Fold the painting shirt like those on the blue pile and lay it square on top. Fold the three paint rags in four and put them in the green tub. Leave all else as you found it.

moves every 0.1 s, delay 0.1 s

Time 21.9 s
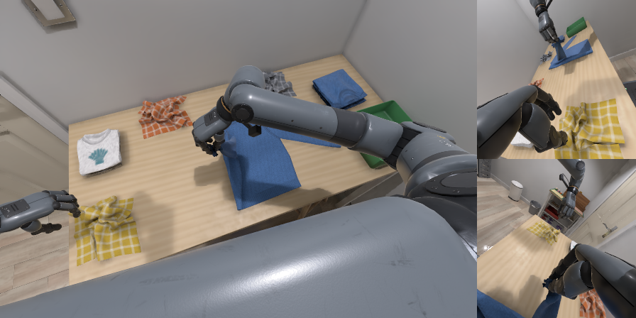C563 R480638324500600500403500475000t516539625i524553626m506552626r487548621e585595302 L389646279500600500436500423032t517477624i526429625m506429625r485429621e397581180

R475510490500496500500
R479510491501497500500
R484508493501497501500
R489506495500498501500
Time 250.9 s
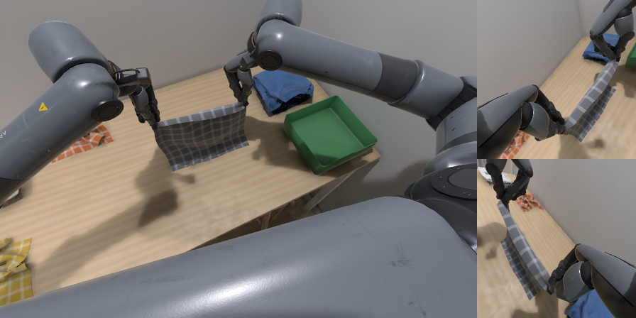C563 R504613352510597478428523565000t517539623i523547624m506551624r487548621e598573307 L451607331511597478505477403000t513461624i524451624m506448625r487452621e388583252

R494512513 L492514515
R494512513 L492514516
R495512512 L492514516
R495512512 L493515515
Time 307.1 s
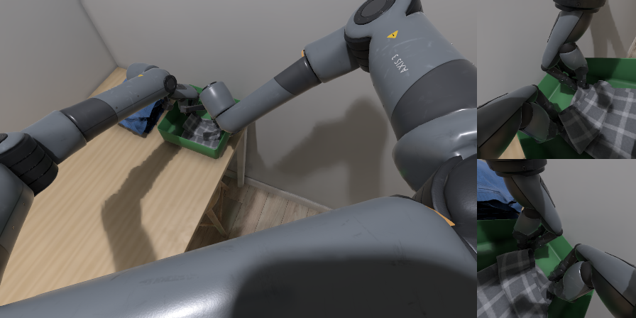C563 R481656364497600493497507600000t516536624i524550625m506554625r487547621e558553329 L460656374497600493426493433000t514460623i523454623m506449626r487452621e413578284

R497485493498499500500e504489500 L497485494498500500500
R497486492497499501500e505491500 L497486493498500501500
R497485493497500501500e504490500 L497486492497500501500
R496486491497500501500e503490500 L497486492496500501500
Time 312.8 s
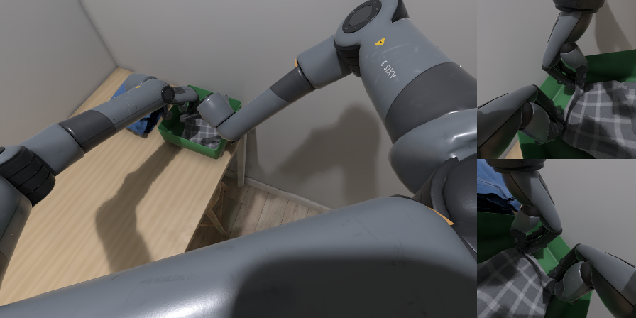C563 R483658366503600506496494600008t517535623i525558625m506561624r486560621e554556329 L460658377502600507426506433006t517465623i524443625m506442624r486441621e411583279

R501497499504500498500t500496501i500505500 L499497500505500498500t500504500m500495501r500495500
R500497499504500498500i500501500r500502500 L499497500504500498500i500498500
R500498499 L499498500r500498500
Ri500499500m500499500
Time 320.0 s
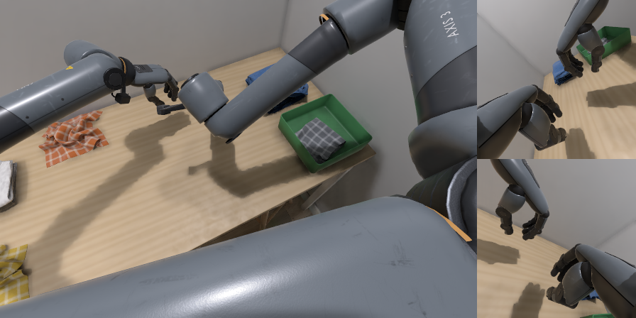C563 R481626348503600507496493600020t517528624i525565625m506565625r486566621e561536328 L448626363503600507426507433020t517472623i525435624m506435625r486435621e388567266

B500500501
hold
B500500502
B500500503
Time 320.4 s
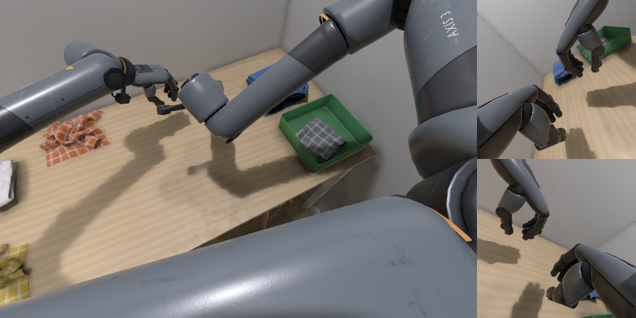C563 R481626348503600507496493600020t517528624i525565625m506565625r486566621e561536328 L448626363503600507426507433020t517472623i525435624m506435625r486435621e388567266

B500500504
B500500505
B500500505
B500500506
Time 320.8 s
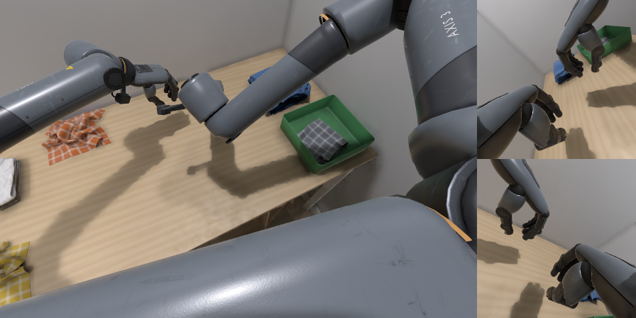C563 R481626348503600507496493600020t517528624i525565625m506565625r486566621e561536328 L448626363503600507426507433020t517472623i525435624m506435625r486435621e388567266

B500500506
B500500506
B500500506
B500500507
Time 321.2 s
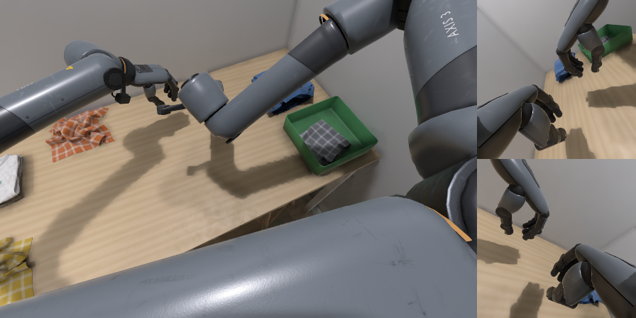C563 R481626348503600507496493600020t517528624i525565625m506565625r486566621e561536328 L448626363503600507426507433020t517472623i525435624m506435625r486435621e388567266

B500500508
B500500508
B500500508
B500500508
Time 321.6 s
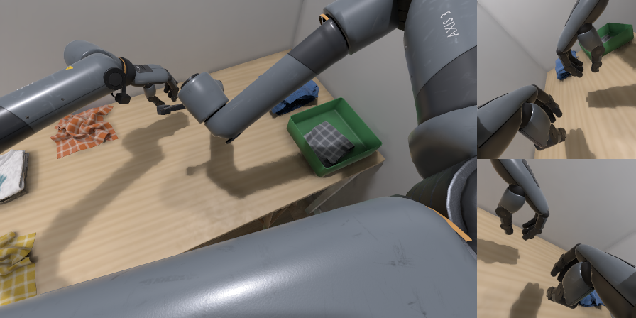C563 R481626348503600507496493600020t517528624i525565625m506565625r486566621e562536328 L448626363503600507426507433020t517472623i525435624m506435625r486435621e389567266

B500500508
B500500509
B500500509
B500500509
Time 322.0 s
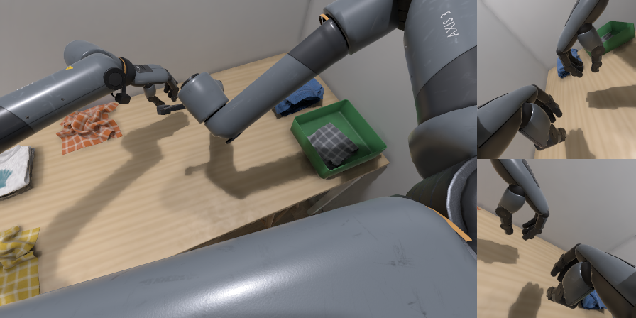C563 R481626348503600507496493600020t517528624i525565625m506565625r486566621e561536328 L448626363503600507426507433020t517472623i525435624m506435625r486435621e388567266

B500500509
B500500509
B500500509
B500500509
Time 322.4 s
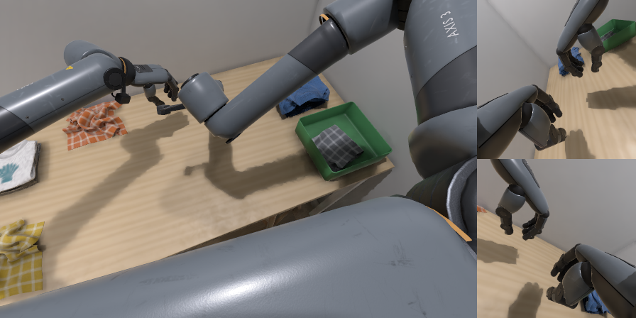C563 R481626348503600507496493600020t517528624i525565625m506565625r486566621e561536328 L448626363503600507426507433020t517472623i525435624m506435625r486435621e388567266

B500500509
B500500509
B500500509
B500500509
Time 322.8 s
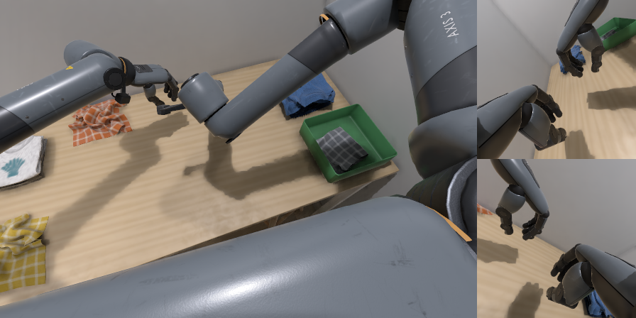C563 R481626348503600507496493600020t517528624i525565625m506565625r486566621e561536328 L448626363503600507426507433020t517472623i525435624m506435625r486435621e388567266

B500500508
B500500507
B500500507
B500500507
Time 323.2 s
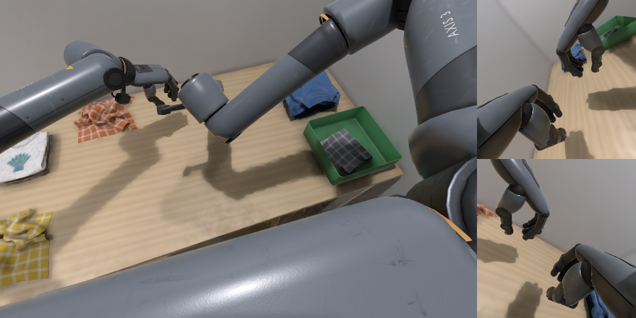C563 R481626348503600507496493600020t517528624i525565625m506565625r486566621e561536328 L448626363503600507426507433020t517472623i525435624m506435625r486435621e388567266

B500500507
B500500507
B500500506
B500500505
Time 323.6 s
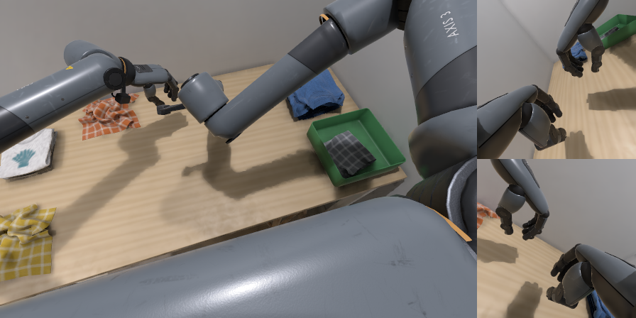C563 R481626348503600507496493600020t517528624i525565625m506565625r486566621e561536328 L448626363503600507426507433020t517472623i525435624m506435625r486435621e388567266

B500500505
B500500505
B500500504
B500500503
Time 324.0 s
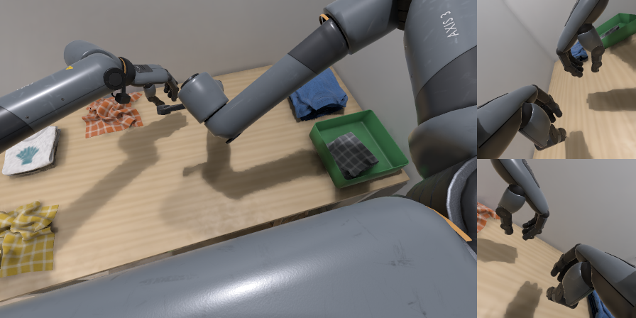C563 R481626348503600507496493600020t517528624i525565625m506565625r486566621e561536328 L448626363503600507426507433020t517472623i525435624m506435625r486435621e388567266

hold
B500500502
hold
hold
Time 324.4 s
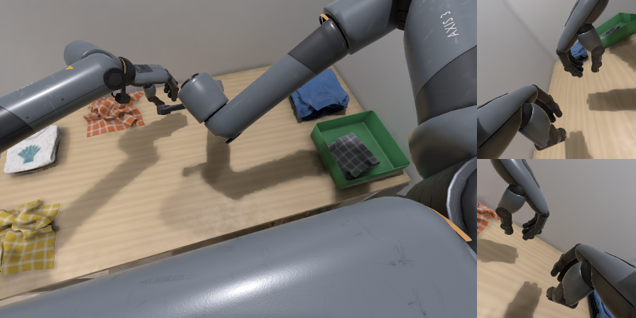C563 R481626348503600507496493600020t517528624i525565625m506565625r486566621e561536328 L448626363503600507426507433020t517472623i525435624m506435625r486435621e388567266

B500500504
B500500517
B500500536
R498499499 L498499499 B500500553
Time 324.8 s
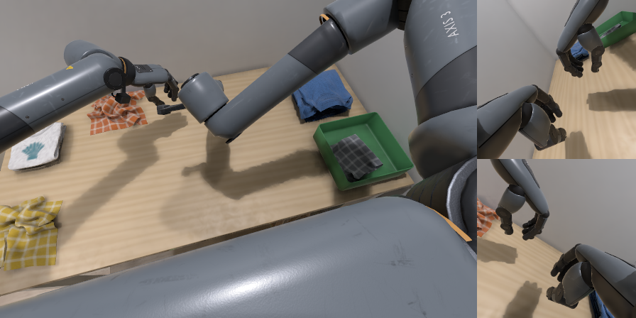C564 R481626348502600507496493600020t517528624i525565625m506565625r486566621e561536328 L448626363503600507426506433020t517472623i525435624m506435625r486435621e388567266

B500500560
R497500499 L497500499 B500500559
B500500549
R502500500 B500500532
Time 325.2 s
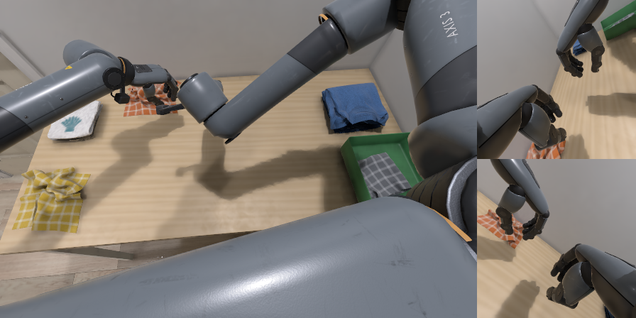C563 R481626348503600507496493600020t517528624i525565625m506565625r486566621e564536327 L448626363503600507426507433020t517472623i525435624m506435625r486435621e390567268

L503499500 B500500512
R504500501 L504499501
R503500501 L503500501
hold
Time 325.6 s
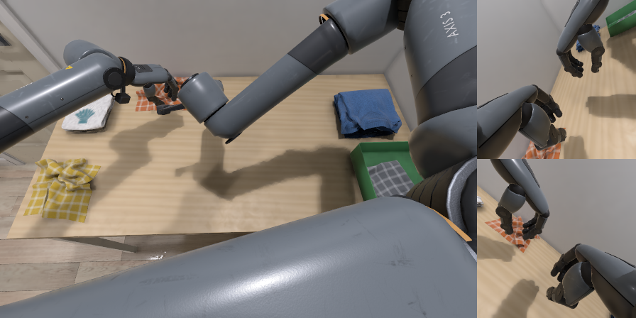C563 R481626348503600507496493600020t517528624i525565625m506565625r486566621e561536328 L448626363503600507426507433020t517472623i525435624m506435625r486435621e388567266

hold
hold
hold
hold
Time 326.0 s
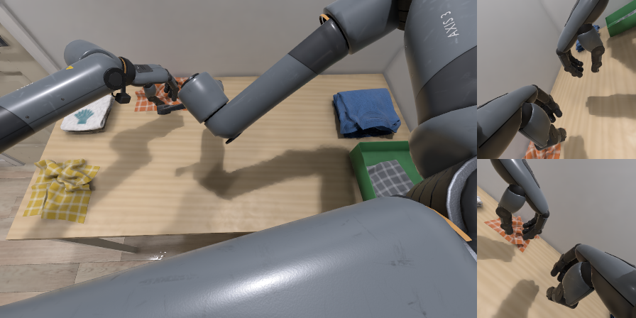C563 R481626348503600507496493600020t517528624i525565625m506565625r486566621e562536328 L449626363503600507426507433020t517472623i525435624m506435625r486435621e389567266

hold
R500503500 L500503500
R500509500e500509500 L500509500e500509500
R500517500e500518500 L500518500e500518500
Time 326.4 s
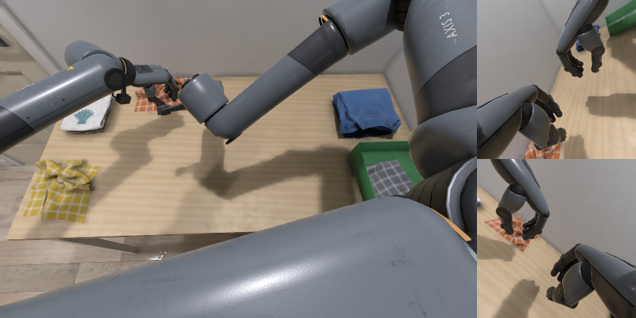C563 R481626348503600507496493600020t517528624i525565625m506565625r486566621e561536328 L448626363503600507426507433020t517472623i525435624m506435625r486435621e389567266

R500524500e500523500 L500524500e500523500
R500527500e499525501 L500526500e501524500
R500523500e500522500 L500522500e500521500
R500520500e500521500 L500520500e500520500
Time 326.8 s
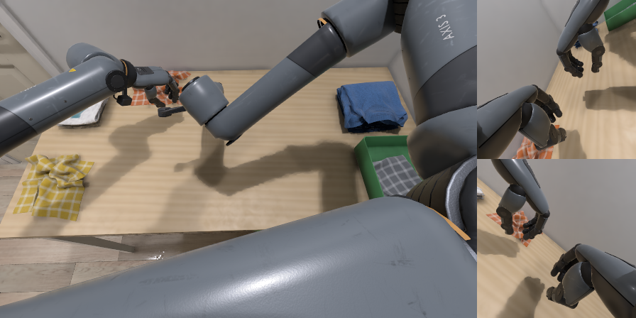C563 R481628348503600507496493600020t517528624i525565625m506565625r486566621e561536328 L449628363503600507426507433020t517472623i525435624m506435625r486435621e389567266

R500517500e501519500 L500517499e499519500
R501512500e502514499 L500512499e499516500
L500504500
hold
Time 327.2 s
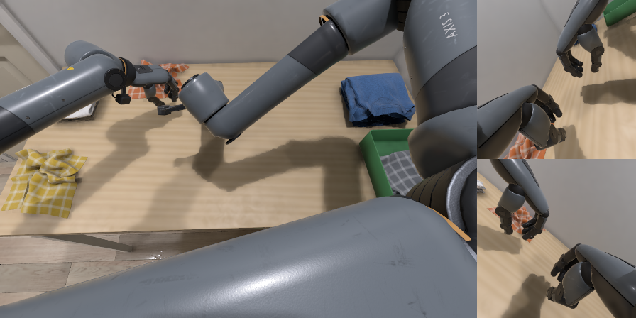C564 R481626348503600507496493600020t517528624i525565625m506565625r486566621e562536328 L449626363503600507426507433020t517472623i525435624m506435625r486435621e388567266

hold
hold
hold
R495500506500498500500t500496500i500505500m500505500r500504500 L492501504500497500500t500505500i501495500m500494500r500494500
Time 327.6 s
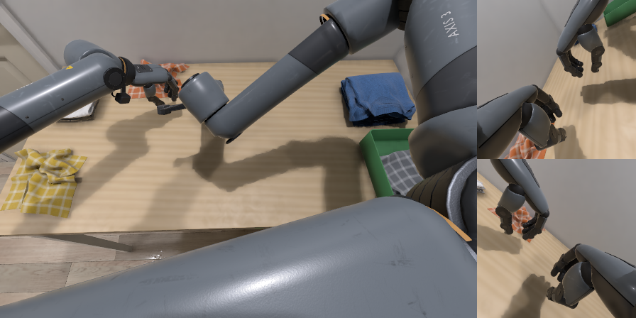C563 R481626348503600507496493600020t517528624i525565625m506565625r486566621e562536328 L449626363503600507426507433020t517472623i525435624m506435625r486435621e388567266

R491500512499497500500t500494500i501506500m500506500r499506500 L484501507499494500500t500506500i501494500
R486500519499495501500 L474501511499491500500
R482501524499494501500m500503500 L468501514499489500500
R480502528499493501500e488501501 L465502516498488500500
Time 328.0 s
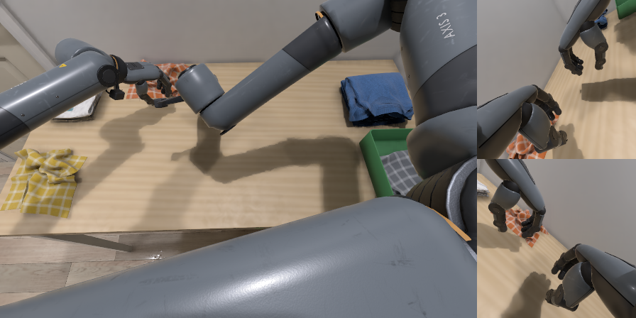C563 R476626356502600506489494599032t517523624i526571625m506571625r485571621e559537328 L438626367502600506435506425032t517477623i526429624m506429625r485429621e388567265

R480502528499492501500 L466503517498487500500
R480502529499492501500 L467503518499486500500
R480504529499493501500 L468503519499486500500
R479505529499493501500 L470504519499487500500
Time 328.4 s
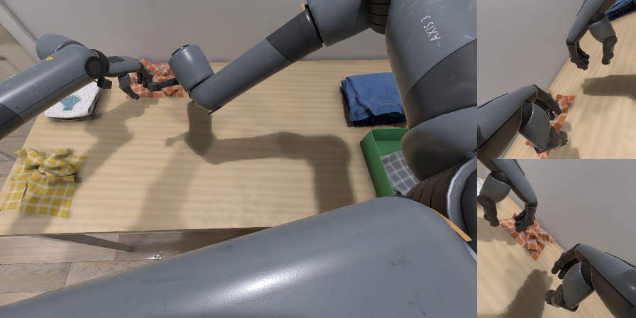C563 R466627368500600504478496597032t517522624i526571625m506571625r485572621e553539329 L424627375502600504451504413032t517477623i526429624m506429625r485429621e389567267

R479506529499493501500e481507500 L472506519499487500500
R479508529500494500500 L473509520499487501500e510500512
R479510529500494500500 L474513520500486501500
R479513528500494500500 L476515521500487501500
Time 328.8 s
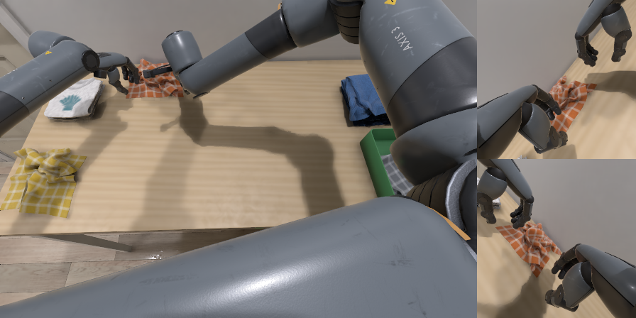C563 R458631379500600502470498595032t517522624i526571625m506571625r485572621e546541329 L413630382501600502467502406032t517478623i526429624m506429625r485429621e392567271

R481514527500494500500 L479517520500488501500
R484512522500495500500 L484514517500490501500
R489509515500497500500 L488511511500492501500
R494505507 L494505505
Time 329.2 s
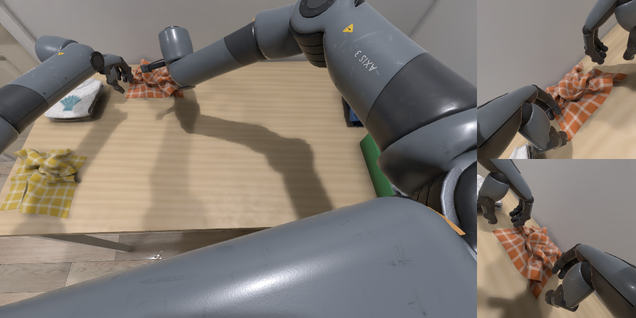C564 R450637389500600500462500592032t517522624i526571625m506571625r485572621e533551326 L405637390501600501484502401032t517478623i526429624m506429625r485429621e401570278

R498501502 L499501501
hold
L501500500500500500500
L500500500
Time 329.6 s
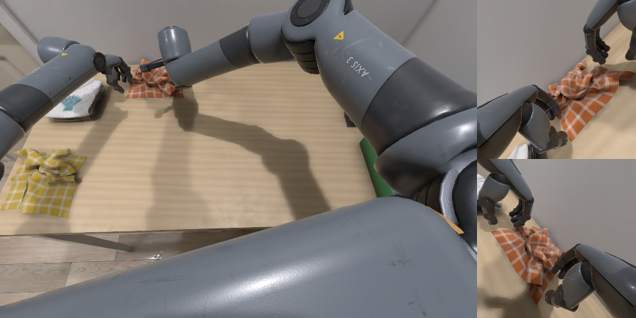C563 R450637390500600501462499592032t517522624i526571625m506571625r485572621e532552326 L404637391500600502485502401032t517478623i526429624m506429625r485429621e401571279

hold
hold
R502504500500501500500 L500502501
R503509500500503501500 L500505503
R502513500500505501500 L501508504
